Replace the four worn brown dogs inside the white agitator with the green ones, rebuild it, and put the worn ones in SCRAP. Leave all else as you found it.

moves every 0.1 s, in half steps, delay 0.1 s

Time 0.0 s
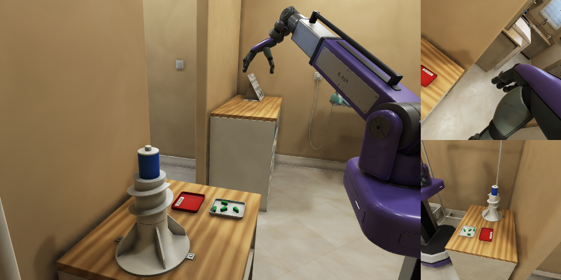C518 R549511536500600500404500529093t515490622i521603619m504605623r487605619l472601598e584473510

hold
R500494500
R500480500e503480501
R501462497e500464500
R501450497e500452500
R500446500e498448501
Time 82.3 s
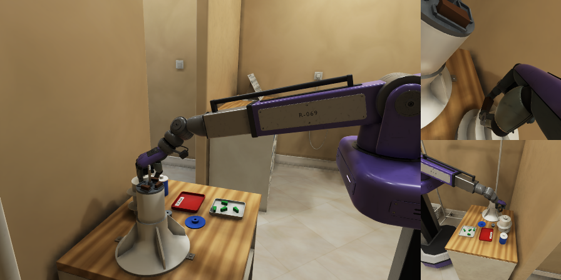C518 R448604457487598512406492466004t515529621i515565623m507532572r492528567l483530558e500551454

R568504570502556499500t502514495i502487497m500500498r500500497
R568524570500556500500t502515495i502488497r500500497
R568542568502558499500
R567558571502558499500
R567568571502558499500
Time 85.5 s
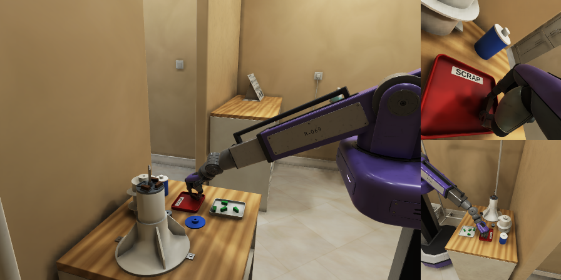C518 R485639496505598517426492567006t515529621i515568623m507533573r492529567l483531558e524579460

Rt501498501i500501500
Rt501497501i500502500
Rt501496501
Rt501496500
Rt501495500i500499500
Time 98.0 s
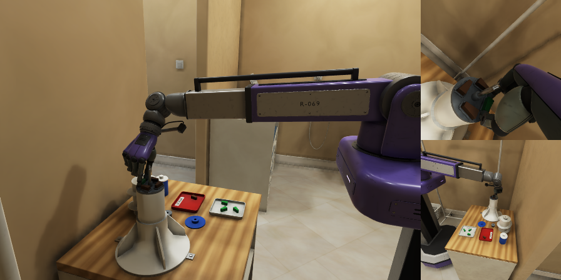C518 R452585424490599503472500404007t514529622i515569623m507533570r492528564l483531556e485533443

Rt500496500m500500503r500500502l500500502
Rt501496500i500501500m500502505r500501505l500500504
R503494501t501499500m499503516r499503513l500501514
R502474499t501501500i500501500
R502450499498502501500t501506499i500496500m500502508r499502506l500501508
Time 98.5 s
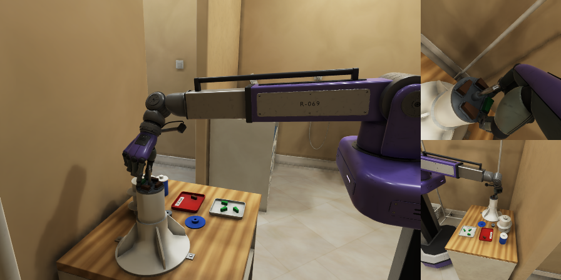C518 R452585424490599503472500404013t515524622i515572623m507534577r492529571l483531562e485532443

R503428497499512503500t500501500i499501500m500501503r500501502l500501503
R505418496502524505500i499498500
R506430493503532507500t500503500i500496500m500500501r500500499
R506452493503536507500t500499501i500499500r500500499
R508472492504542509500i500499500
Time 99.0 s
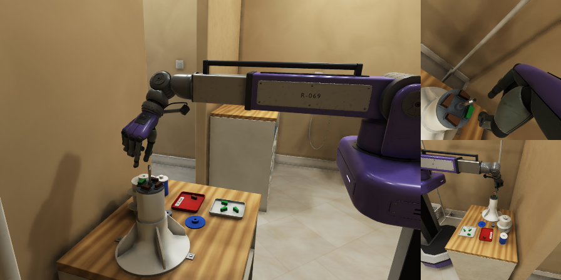C518 R452569423488599506458500409010t515527621i515570623m506536587r492532579l482532570e491518440

R509480490507550510500i500501500
R508490488509554509500
R506496489509554509500
R507500486510554509500
R508500488511554506500
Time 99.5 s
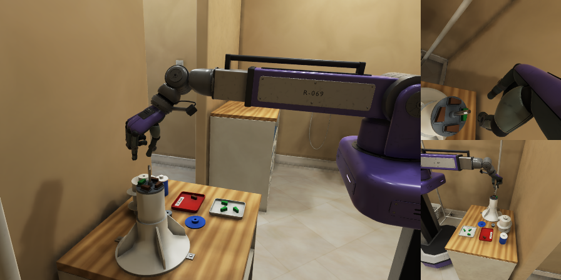C518 R453564421486597517423500437011t515526622i515569623m506536587r492532578l482532570e504515427

R506500489511554506500
R503500488511554506500
R503502488512554503500
R503504488513554501500
R504508489513552501500
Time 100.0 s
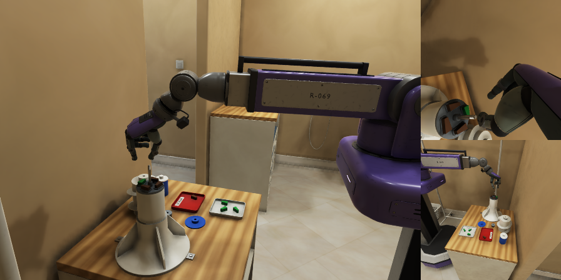C518 R454564418494594532402500481011t515526622i515569623m506536587r492532578l482532570e509516409

R504514489513550501500
R503520492511542500500
R502528495508534499500
R501546497505524498500
R502556499504514498500
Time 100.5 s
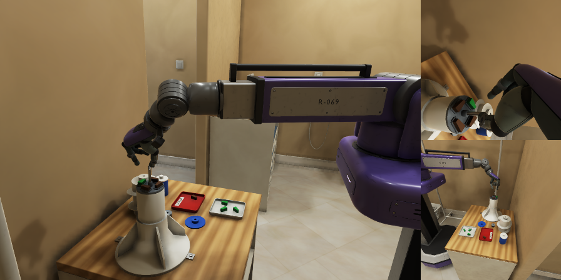C518 R455569415509591541403500523011t515526622i515569623m506536587r492532578l482532570e504522395

R502554499
R503540501
R503520501
hold
hold
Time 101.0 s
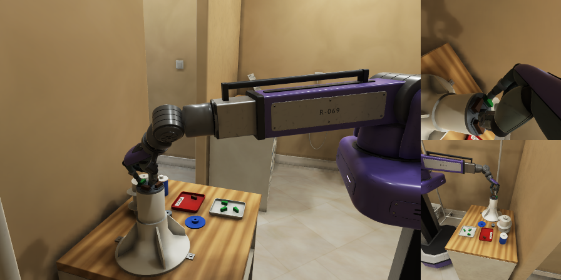C518 R456581415512590542404500529011t515526622i515569623m506536587r492532578l482532570e502531392

hold
R501508502
R502516504
R502520504
R501518502t500503500i500498500
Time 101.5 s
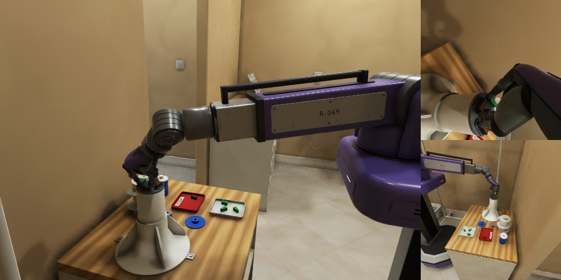C518 R456584415513590542404500528011t515526622i515569623m506536587r492532578l482532570e502534393

Rt500506500i500495500
R501502502
Rt500501500i500499500
Rt501506498i501494499m500500499r500499498
Rt502512496i502488498m500498496r500499496l501500497
R503494501t502516494i503484496l501499496
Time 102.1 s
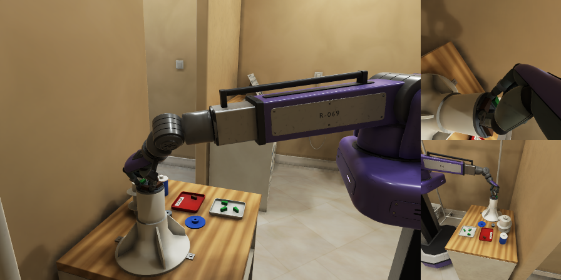C518 R455586415513590542404500528007t515529623i515567623m506536587r492532578l482532570e502535393

R503474501i502484497m500498496r500499496
R503448501t501515495m500498496r500499496l501499496
R502426504500502500500i502484496m500498496r500499496l501500496
R502414505500504500500m500499496r500499496l501500496
R507426515500514500500m500499496r500499496l501500496
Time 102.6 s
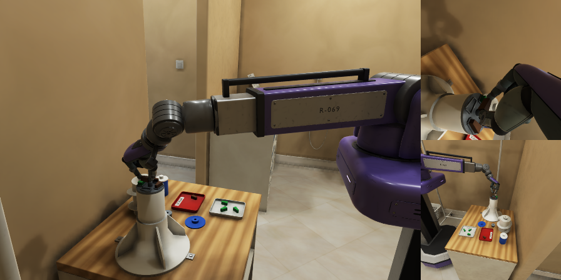C518 R455574415513590541404500529004t515530622i515566623m506533580r492530572l483531563e502524393

R510448528500526500500t502516495m500499496r500499496l501500496
R515472544500540500500m500499496r500499496
R517490554500550500500m500499496r500499496l500500498
R520508559500554500500r500500496l500500498
R520522559502556499500m500500497
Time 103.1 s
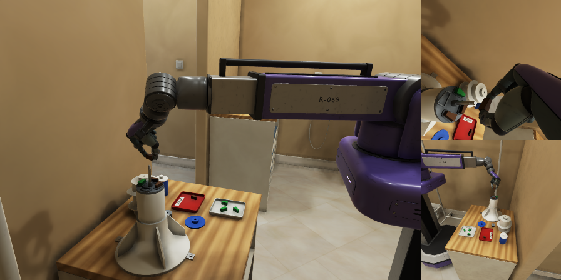C518 R459564423523590536416500554003t515530622i516566623m507532574r492528567l484531558e497518395

R522540558502556499500
R522556560502556499500m500501498r500500497
R522564560500556500500
R521566563499558498500
R523566562499558498500
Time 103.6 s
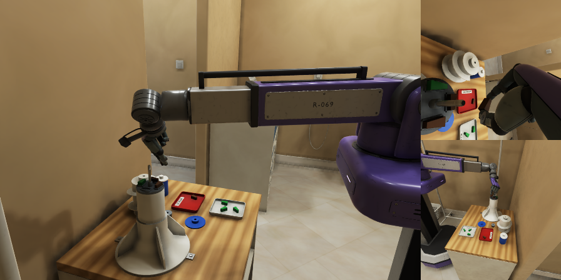C518 R464576438538590520453500588003t515530622i516566623m507532571r492528564l483531556e487527405

R522566560500556500500
R522566560502556499500
R522564560502556499500
R525564561500556500500
R524564559500556500500
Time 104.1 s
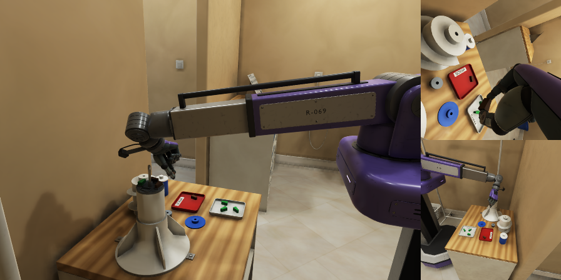C518 R471596454543590496509500600003t515530622i516566623m507532571r492528564l483531556e474546427

R524564559500556500500
R524566559500556500500
R526564558500554500500
R525564561500554500500
R526566558500554500500
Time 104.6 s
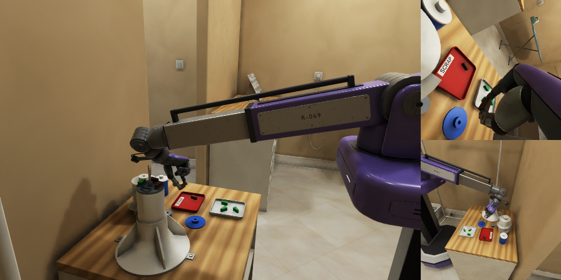C518 R476612467537590477553500585003t515530622i516566623m507532571r492528564l483531556e470558447

R525568557500554500500
R525564550500550500500
R520556544500542500500
R515548528500526500500
R507538515500514500500
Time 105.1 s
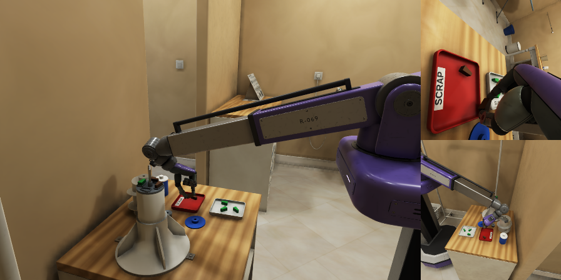C518 R482629481523590463586500552003t515530622i516566623m507532571r492528564l483531556e470574472

R503520503
hold
hold
hold
R501508502
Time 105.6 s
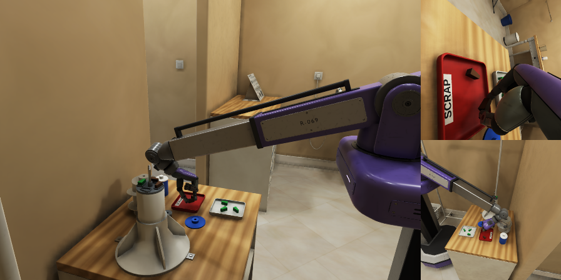C518 R482635483520590461589500546003t515530622i516566623m507532571r492528564l483531556e470579476

R501518502
R503520501
R503516501
R503510501
Rt502512496i501489498m500500499
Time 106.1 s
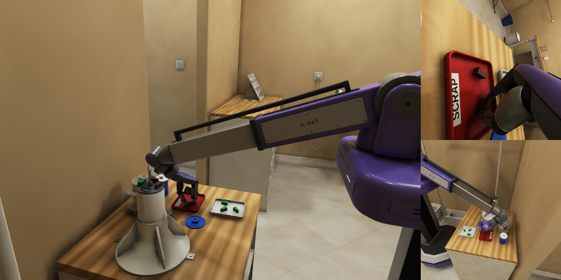C518 R482639483520590461589500546003t515530622i516566623m507532571r492528564l483531556e470583476

R502500499t501504499i500496499r500500499
Rt500499500i501500500m500500501r500500501
Ri501500500m500500501r499500500
Rt499499500i501500500r500500499
Rt500499500i500501500r500500499
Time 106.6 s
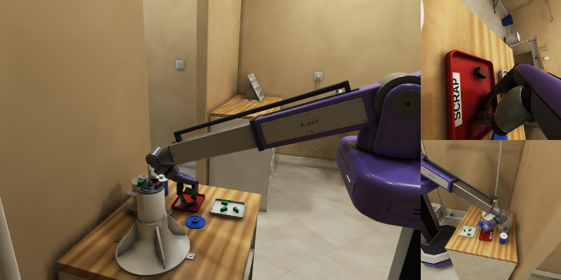C518 R482640483520590462589500546006t515528622i516568623m507532571r492528565l483531556e470583476

Rt500497500i499503500
Rt500497500
hold
Rt500499500i500499500
R503494501t500503500i499500500m499504516r499503513l499502515
R503476501t500506500i500497500
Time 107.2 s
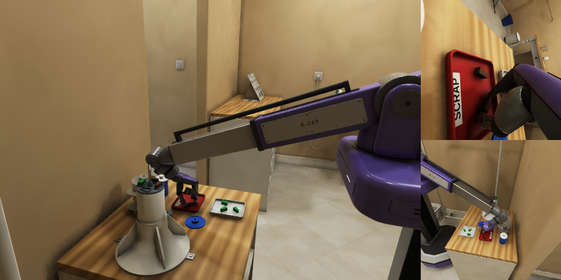C518 R482640483520590462589500546010t515525622i515570623m507532572r492528565l483531557e470583476

R506454499i500496500m500504512
R524442496503500503500t500505500i500495500
R546442490511500506500i500495500
R576458484520498511500i500498500
R599478478525498513500t501507498i501493499m500499499r500499498l500500499
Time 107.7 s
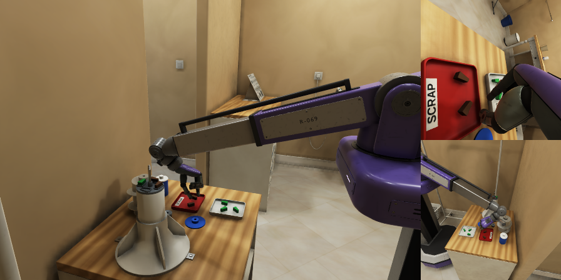C518 R487629482518592465589500546003t515532622i515565623m506536587r491531579l482532570e476573473

R616492475526498515500t500501500i500499500m499500500r500500499l500500501
R618498474529498516500l500500501
R614498476528498514500i500502500m500500501
R602502479525500513500
R579516485519500509500
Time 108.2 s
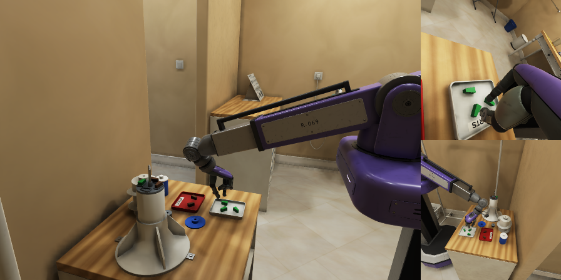C518 R515627477505599489588501548000t515534622i516562622m506536587r491532578l482532570e511567455

R554530489514500507500
R528538494
R510534498
R502520499
R500506500
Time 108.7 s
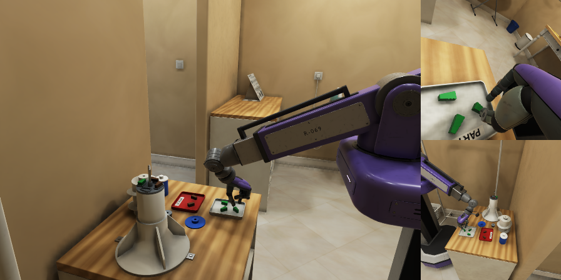C518 R528634474500600500588500548001t515534622i516562622m506536587r491532578l482532570e525572448

hold
hold
hold
hold
hold
R500500500
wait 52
R501508502
R501518502
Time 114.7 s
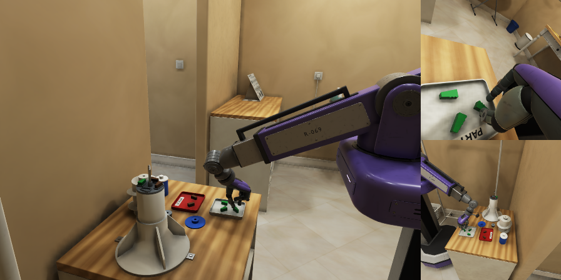C518 R527635474500600499588500548001t515534622i516562622m506536587r491532578l482532570e525573448

R500520500500502500500
R500518500t500503500i499506501
R500510500t500506500i499503501
hold
Rt500505500i501497500
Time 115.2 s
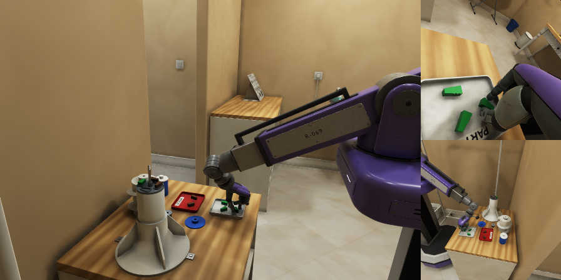C518 R527639474500600500588500548000t515537622i515566623m506536587r491532578l482532570e524577449

Rt500505500i501495500
Rt500505499i501495499
Rt500503499i500499500
Rt500507497i500495499m500499498l501500500
Rt501512495i501489498m500498496r500499496l501499497
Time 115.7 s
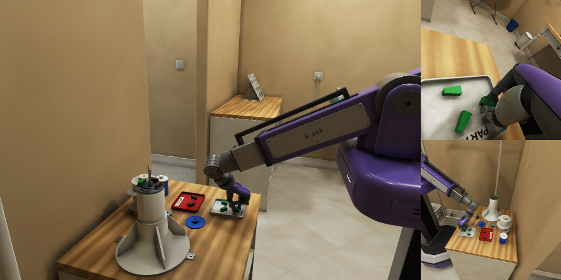C518 R527639474500600499588500548000t516539623i516563622m506537587r491532578l482532570e524577449

Rt501516493i502484496m500498496l502499496
R501496502m500498496r500499496
R501478502t501517492m500498496r500499496l502500496
R501456502500498500500m500498496r500499496l501499496
R500446511501488502500t501517493m501498496r500499496l501499496
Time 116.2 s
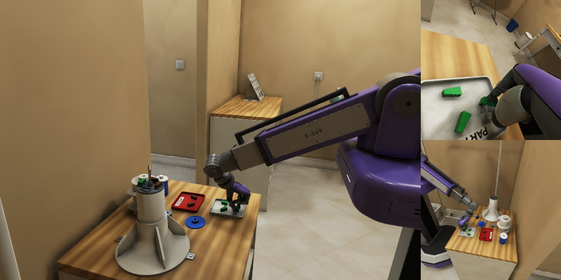C518 R527638475500600499588500548000t516540622i516560622m506535584r492530574l483531566e524575449

R498448521500476500500m501498496r500499496l501499496
R497460532502462499500m500499496r500499496l501500497
R496476539502452499500m500499496r500499496l501500497
R495490544500448500500m500499496r500499496
R494496544501446502500m500499496r500500496l500501499
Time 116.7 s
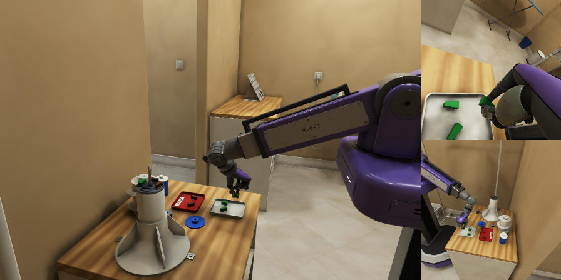C518 R526626482500600500570500572000t515540622i516560622m506534580r492529568l484530559e530565449

R494500546501446502500m500499496r500500496l500501499
R494500546503446501500m500499496l500501499
R494502544503446501500m501499496r500500497
R495506544501446502500t502517493m501499496
R495512544501446502500m500499496
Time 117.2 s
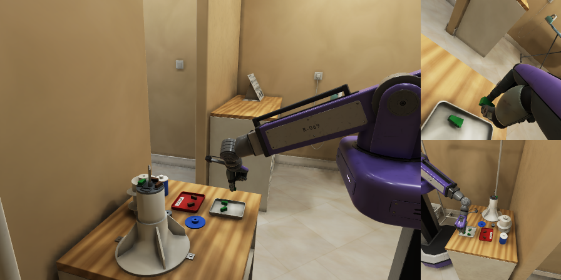C518 R525626493500600500532500595000t515540622i516560622m507533575r492528565l483531557e538565453

R495518544501448502500m500500496
R496528539503454501500
R498534529503466501500
R498540516500480500500
R499540507500490500500
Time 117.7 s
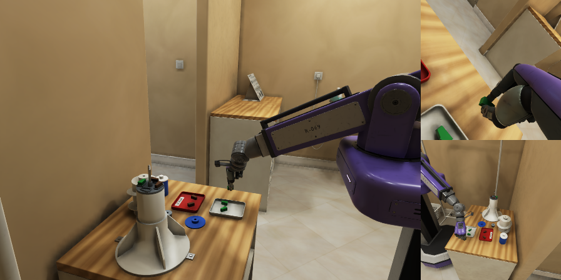C518 R524632503500600500490500600000t515540622i516560622m507533570r492529564l483531556e546569461

R501538502
R501530502
R500518500
hold
hold
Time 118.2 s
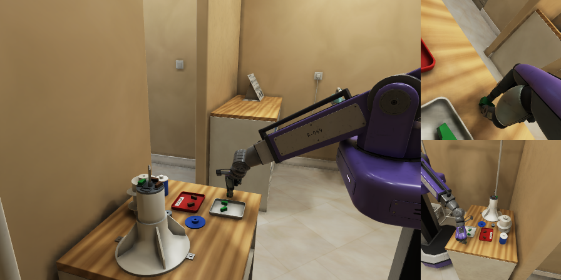C518 R523641504500600500486500599000t515540622i516560622m507533570r492529564l483531556e547577463

hold
Rt501509497i501493499r500500499
Rt501500500i500499500r500499500
Rt500499500i500501500r499500500
Rr500501500
Rt500499500i500501500r500501500
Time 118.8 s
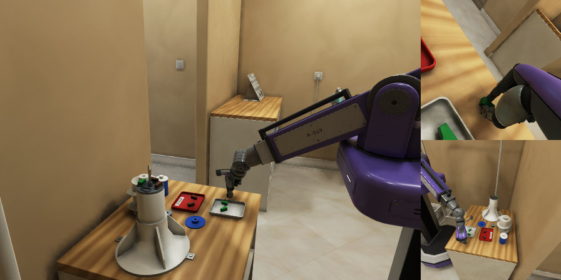C518 R523641504500600500486500599000t515538623i516562622m507533570r492528565l483531556e547577463

Ri500501500r500500499
Rt500495500i499505501m500500501r500499500l500500501
Rt500490499i499506500m500502505r500500505l500500502
Rt500489499i499504500m500501510r500500506l499500509
Rt500493499i500501500m500500509r499502508l499500506
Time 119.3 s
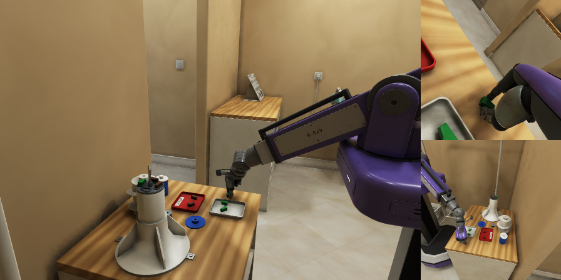C518 R523641504500600500486500599003t515532622i515567623m507534573r492528568l483531558e547577463

R501490502500502500500t500498500i500501500m499501509r499502507l500501509
R501474502500504500500t500498500i500503500m499502507r499502505l500501506
R501470502500514496500i500502500m500501503r500501504l500501506
R500476500500528491500m500501503r500501502l500501502
R498486501500538489500m500501502l500501502
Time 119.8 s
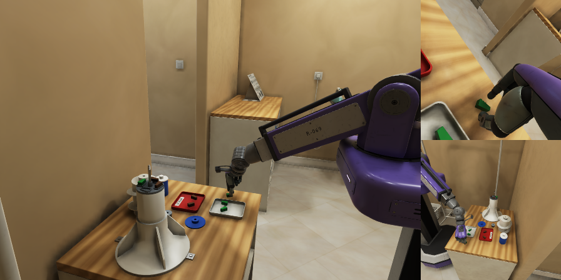C518 R523637504501600500491500600010t515526621i515569623m506535585r491531577l482532568e545573463

R498492501499546487500
R498496501497552484500
R498498501495554483500l500500501
R498500501493554484500
R499500503493552485500
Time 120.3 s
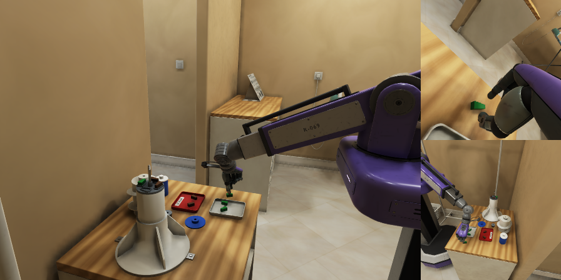C518 R523635504513599495532500595011t515526621i515569623m506536587r491531578l482532570e530573466

R499500503492552486500
R500500504490554487500
R502502504487554486500
R502502504486552489500
R502502504487552490500
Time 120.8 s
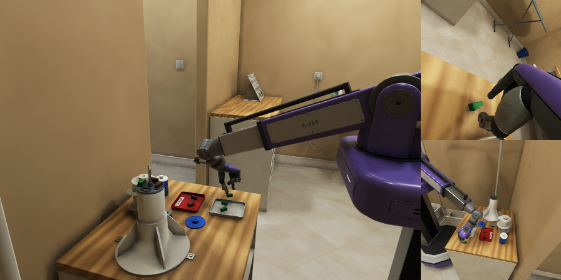C518 R523635504519596480573500569011t515526621i515569623m506536587r491531578l482532570e515575479

R502502505485552491500
R502504504486548493500
R503504503487542495500
R503504501489532496500
R503504501493520499500
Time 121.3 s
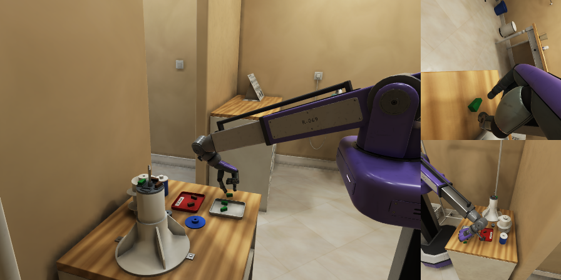C518 R523635504512592462595500530011t515526621i515569623m506536587r491531578l482532570e509578496

R503504501496512500500
hold
hold
hold
R498508501500496500500
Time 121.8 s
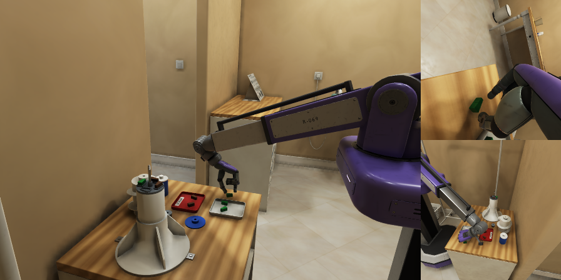C518 R524636504509590457598500520011t515526621i515569623m506536587r491531578l482532570e510579501

R497518503
R499520503500496500500
R501518502t500501500i500501500
R500510500t500504500i500498500
hold
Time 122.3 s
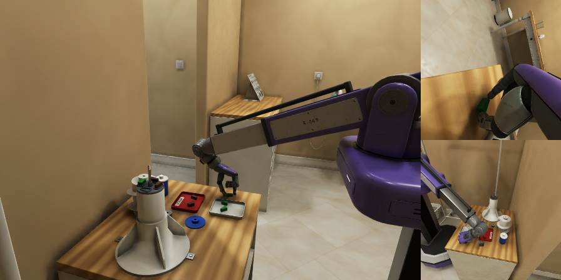C518 R523641505510590457597500523011t515526621i515570623m506536587r491531578l482532570e509583501

Rt500503501
Rt500503501i500497500
Rt500502499m500500499
Rt501508497i501491499m500499496r500499496l501500498
Rt502513495i502486497m500498496l501499496
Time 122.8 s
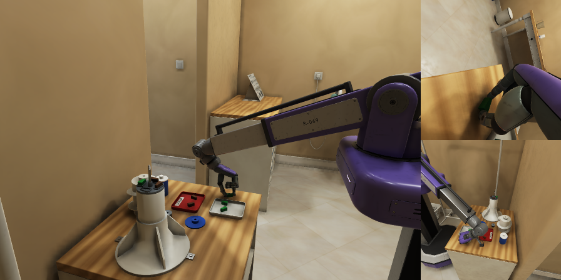C518 R523641505510590457597500523007t515529622i515568623m506536586r491531578l482532570e509583501

R500494500t501509497i501492498m500498496r500499496l502499496
R498476496500498500500t501505498i501496499m500498496r500499496l502499496
R492456488500492500500t500504499m500498496r500499496l501499496
R478446470500476500500m500499496r500499496l501499496
R464446453500462500500m500499496r500499496l500500497
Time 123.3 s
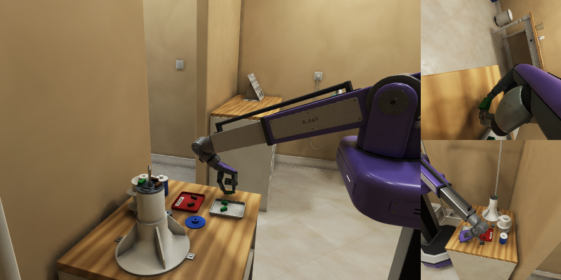C518 R522636504511590458597500525005t515530621i516567623m506534580r492530573l483531564e508579499

R454442442500452500500t500506498m500499496r500499496
R450438432500446500500t501507498i501493499m500499496r500499496l500501498
R449436429500444500500t501509498i501492499m500499496r500499496l501500498
R449436429500444500500t501510497i501490498m500500496r500500496l501500498
R447436430500444500500t501511497i501488498r500500496
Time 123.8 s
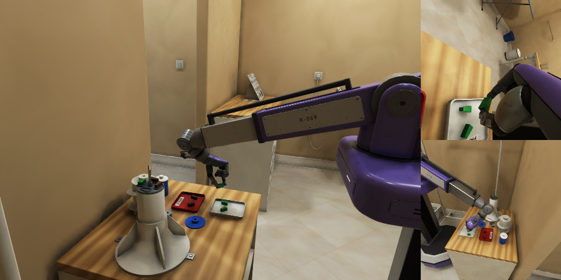C518 R510619487530590468573500568004t515530621i516567623m507532574r492528567l483531559e497562467

R449436431498442501500t501512496i501486497m500500497l500500499
R449436431498444501500r500500497
R449436429500444500500t502514496i502485497
R450436428501444502500i502486497
R451436430499442503500
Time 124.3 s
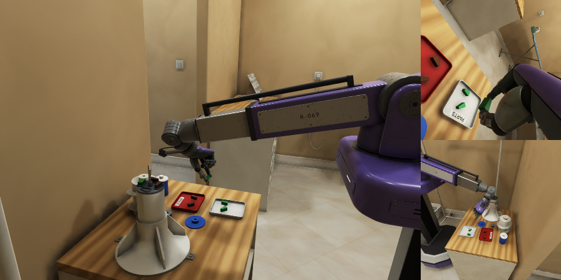C518 R497603471541590485534500594003t515530621i515566623m507532570r492528565l483531557e493551443

R451436430498444501500
R451438430500444500500
R452440432500444500500
R454442431498444501500
R454444431498444501500
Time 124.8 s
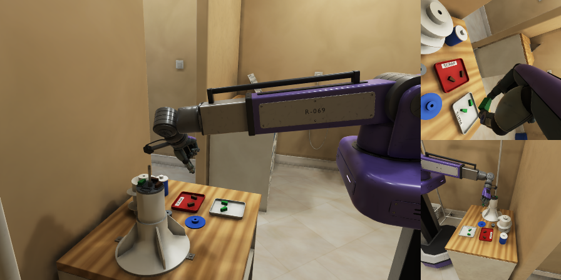C518 R484587452543590508482499598003t515530622i515566623m507532570r492528565l483531557e495536419

R454446431498444501500
R453446433499444503500
R452446432499444503500
R454446431498442501500
R455448433498444501500
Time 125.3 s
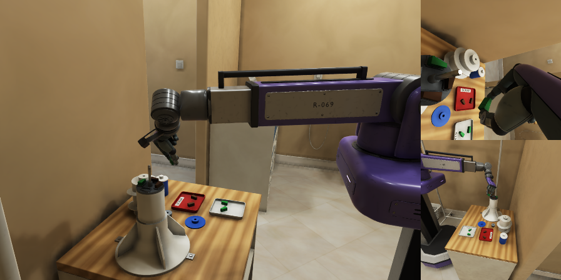C518 R470572434533590528435500576003t515530622i515566623m507532570r492528565l483531557e499524402

R456462436498446501500
R458480440498448501500
R465500452499456503500
R473518464499466503500
R484548479498480501500
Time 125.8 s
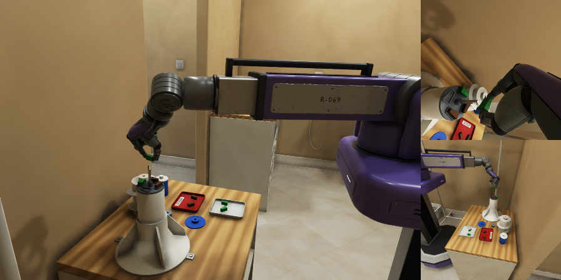C518 R457565417515590542406500535003t515530622i515566623m507532570r492528565l483531557e502519392

R494570492498492501500
R500568500498498501500
R501554502
R502542504t500512496i502488498r500501498
R502530504t500508498i501493499
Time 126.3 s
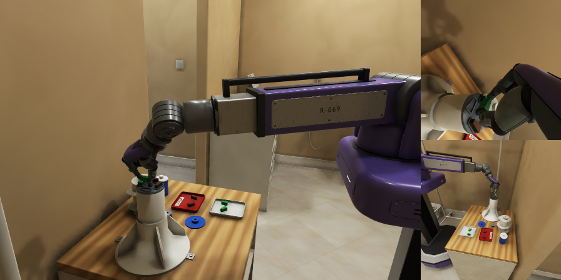C518 R456579414513590542404500529003t515530622i515566623m507532570r492528565l483531557e502530392

R503516501t500506498i501494499m500500501r499501499l501500501
Rm500501502l501500502
Rm500501503r499500500l501500503
hold
hold
hold
